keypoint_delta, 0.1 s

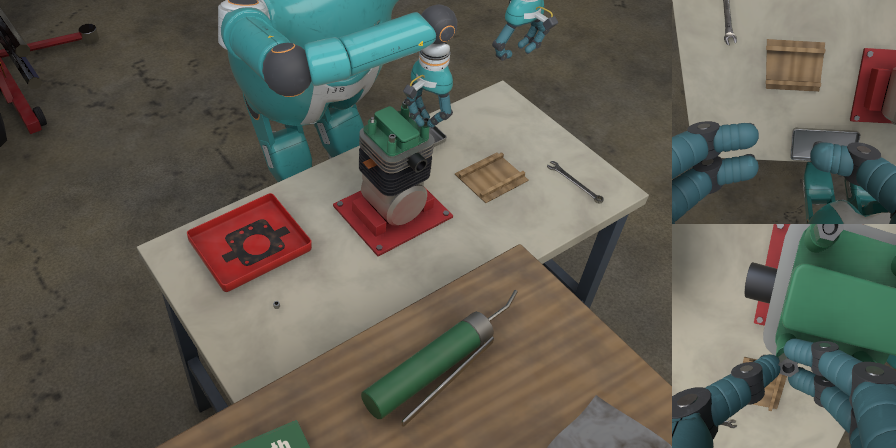R 187 1075 1243, 0 100 0, -77 0 64, 3, tips 0 -11 145, 12 8 146, -12 10 146. L 389 1024 1400, 0 100 -1, -84 0 -55, 32, tips 0 25 129, 12 -24 130, -12 -24 130. Base. Camera 1374, 0 75 66, 100 1 0

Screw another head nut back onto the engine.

R498500500490500497512500502t500510495i500493496m500492496 L500500500504500503496500498t500500500i500499500m500500500 B500500500
